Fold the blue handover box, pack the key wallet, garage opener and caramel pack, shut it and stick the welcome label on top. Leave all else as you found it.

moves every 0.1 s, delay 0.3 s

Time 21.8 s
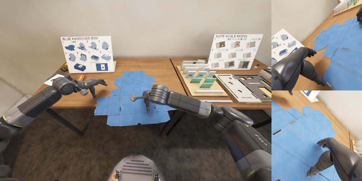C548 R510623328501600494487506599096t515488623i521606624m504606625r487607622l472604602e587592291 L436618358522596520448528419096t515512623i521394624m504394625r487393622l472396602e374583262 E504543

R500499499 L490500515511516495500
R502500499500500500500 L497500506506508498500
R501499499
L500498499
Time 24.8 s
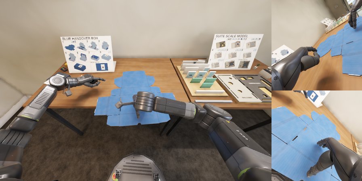C548 R501623324500600495486505599096t515488623i521606624m504606625r487607622l472604602e581593293 L429618369540587530431550448000t533421594i529390621m506461567r490464563l478464558e382594268 E504543

R501515499 L516539518507503496500
R501511499504500500500 L509532509504502498500
R501507497508500500500 L504518502
R501508495512500500500
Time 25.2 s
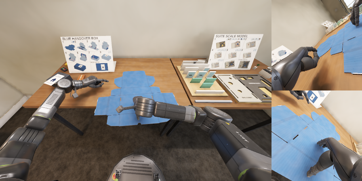C548 R501628324500600502486498599096t515488623i521606624m504606625r487607622l472604602e582596291 L434629375546582536432558455000t533422595i529390621m506460564r490463559l478463555e393603273 E504543

R501508495514500500500
R501508496514500500500
R501508497514500500500 L500499500
R501507497513500500500 L506499502
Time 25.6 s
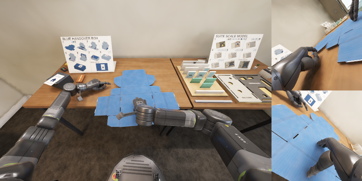C548 R501630324500599517486483598096t515487623i521606624m504607625r487607622l472604602e583599289 L435634376547581536432559456000t533422595i529390621m506460564r490463559l478463555e396605275 E504543

R501506498m500500501 L521499506
Rt501501500 L535498510
Rm500499501 L541498511
L542498512
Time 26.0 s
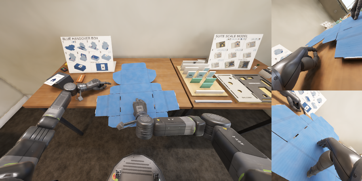C548 R501632324500594534486467593096t514488623i521606624m504607625r487607622l472604602e584602287 L440634378547581536432559456000t533422595i529390621m506460564r490463559l478463555e397605276 E504543

L542499512e516502513
R501502501497500500500m501498501e500496503 L536499510e514500512
R501501501491500500500 L522498506
R501500502486500500500m502496502
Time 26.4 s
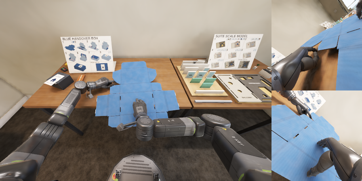C548 R500632323499594534486466593096t515488623i521606624m503609625r487607622l472604602e584602286 L454634382547581536432559456000t533422595i529390622m506460564r490463559l478463555e404607281 E504543

R501501502483500500500m502495502
R501502502482499499500m502494502
R501504502481499499500t499499500m502493502
R501507502480499499500m502493502
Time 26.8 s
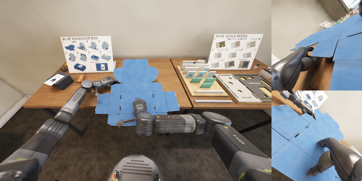C548 R500630324499598520487480597096t516488623i521606624m503609625r487607622l472604602e583599289 L459634384547581536432559456000t533422595i529391622m506460564r490463559l478463555e406607283 E504543

R501510501482500499500m502492502
R500511499486499499500m502492503 Li500498499
hold
Rm503492504 Li500497498
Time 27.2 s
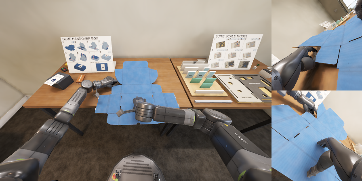C548 R500629325500600504487496599096t515487623i521606624m503608624r487607622l472604602e582597291 L459634384546581536432559456000t533422595i529392622m506460564r490463559l478463555e406607283 E504543

Li500496498
hold
Rm504491504
Li501496498
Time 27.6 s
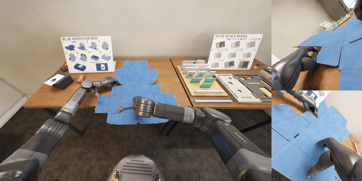C548 R500629325500600502486498599096t515487623i521606624m503608624r487607622l472604602e581597291 L459634384547581536432559456000t533422595i528391622m506460564r490463559l478463555e406607283 E504543

R501513496492501500500e499501500 L506490502501505498500i501496498
R502513496492504500500m504491504 L511479504501510495500i501496498
L511470499501516493500
R502513497493501499500m503489503 L508468489500518493500
R501513496 L504470479498521497500i502496499
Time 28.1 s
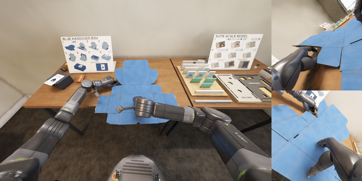C548 R500629325499600502489498599096t515487623i521606624m504609625r487607622l472604602e581596292 L461630385551579534432562461000t533422595i528391621m506460564r490463559l478463555e408605286 E504543

Rm502488503 L502474473495524502500
R501514495493499500500m502488503 L501481471492525509500
R501515494495499500500m502487503 L501489471490524515500i502498499
R502516493498499500500 L502495472490521520500
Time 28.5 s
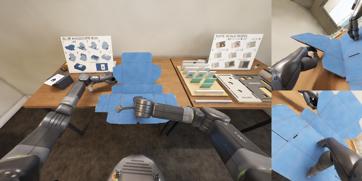C548 R500629326500600502491498600096t515487623i521606624m505609625r487607622l472604602e581596292 L463618376562577513425563481000t533422595i528388621m506460564r490463559l478463555e409599291 E504543

R502517493499499500500t500501500 L502500474490519523500
R502517493500500500500m501486503 L504501472489513526500i502502500
R501517494501500500500 L506502469488505527500i502503501e490487501
R501517494501499500500m501484503 L508502467486498527500i503503501
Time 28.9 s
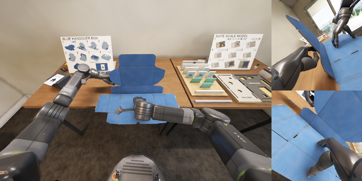C548 R500630325499600508491492599096t515487623i521606624m505609625r487607622l472604602e581597290 L462617365543590490410543495000t533422595i528386620m506460564r490463559l478463555e409590298 E504543

R501517493502499500500 L509502468484494525500
R502517494502499500500t501501501m501483503 L509506476488495517500i502502501
R502518494502499500500 L505511485494498509500i500503501
R502517495500499500500m501481503 L502514491
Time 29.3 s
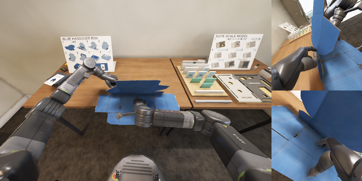C548 R500631325498598518491482598096t514488623i521606624m505610625r487607622l472604602e582599289 L464618351507595469401504490000t533422595i531389620m506460564r490463559l478463555e406586298 E504543

R501515495m500481503 L501516492i499503501
Rm500480503 L502517491
Rt502499499 L502518491i499503502
Rm501479502 L503516493
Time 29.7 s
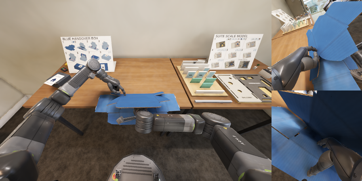C548 R501632325498597523491477597096t514489623i521606624m505610625r487607622l472604602e583601288 L465621349506594466401502488000t533422595i530388620m506460564r490463559l478463555e405587297 E504543

Rm501477502
Li499507503
Rt503502501m501476502 Li499508503
Rm501475502 Li499509504
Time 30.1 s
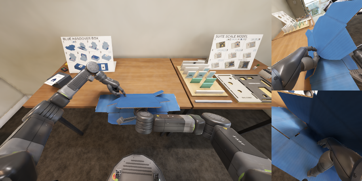C548 R501633325498597524491476597096t514488622i521606624m504610625r487607622l472604602e584601288 L465622348509594466401505487000t533422595i530386620m506460564r490463559l478463555e404589296 E504543

Rt503504501i500499500
Rt504504501m501474501 Li498510504
Rt504505501m501473501 Li498508503
Rt503503501m501472501
Rt503503501m501471501 Li498509503
Ri500498501m501470501
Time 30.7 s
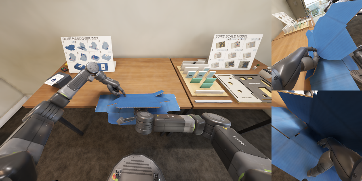C548 R501633325498597524490476597096t515489623i521606624m504611625r487607622l472604602e584601288 L465622348510594466401506487000t533422595i529388621m506460564r490463559l478463555e404589296 E504543

Rm501470501 Li498510503
Rm501469501 Li498511504
hold
Rm501468500 Li498512504
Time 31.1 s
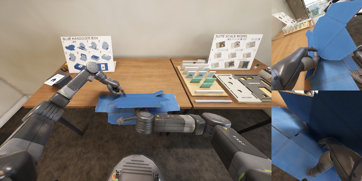C548 R501633325497597524490476597096t515489623i521606624m504610624r487607622l472604602e584601288 L465622348510594466401506487000t533422595i529388620m506460564r490463559l478463555e404589296 E504543

Ri501498500
Rm501467500
Li498512504
Rm500467500 Li498512504
Rt503503500i500497501 Li498513504
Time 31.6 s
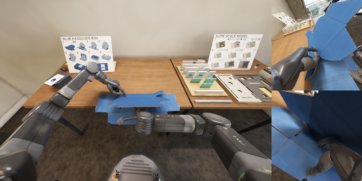C548 R501633325497597524490476597096t515489623i521605624m504609624r487607622l472604602e584601288 L465622348510594466401506487000t533422595i529389621m506460564r490463559l478463555e404589296 E504543

Ri499496501m500466500
Ri499494502
Rt504503501i499493502
Ri499492502 Li498514504
Ri499491502
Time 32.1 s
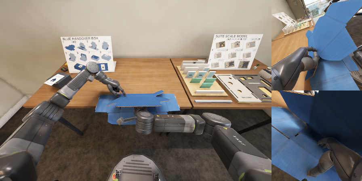C548 R500632325497597524490476596096t515489622i521603624m504608624r487607622l472604602e584601288 L465622348510594466401506487000t533422595i529389621m506460564r490463559l478463555e404589296 E504543

Ri500490502
Ri500489503m501468500
Ri500489503 Li498514504
Rt503504501i500490502
Rt503505501i500492501 Li498515504
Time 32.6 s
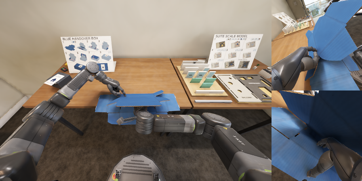C548 R500632325497597525490475596096t515488622i521601625m504606625r487607622l472604602e584601288 L465622348510594466401506487000t533422595i529389621m506460564r490463559l478463555e404589296 E504543

hold
Rm500471500
Ri499491502m500472500
hold
Rm500473500 Li498515505
